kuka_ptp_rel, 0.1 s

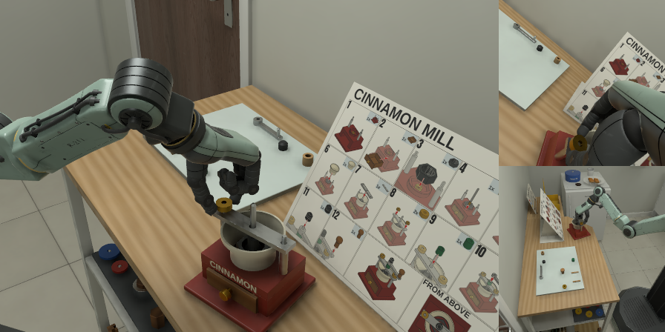R joints 64 42 80 31 -99 -47, 468 -544 148, 0 0 -100, 99 -10 0, 13, tips 21 35 148, 21 79 150, 8 54 83, -14 50 75. Torso joints 588. Base. Camera 46 -1087 668, 55 63 -55, 75 -66 0

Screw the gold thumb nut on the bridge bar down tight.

GRIP(16.8)
SET_thumb({thumb_x -4.9, thumb_y 0.5, thumb_z 0.1})
SET_index({index_x 4.3, index_y -1.1, index_z 0.0})
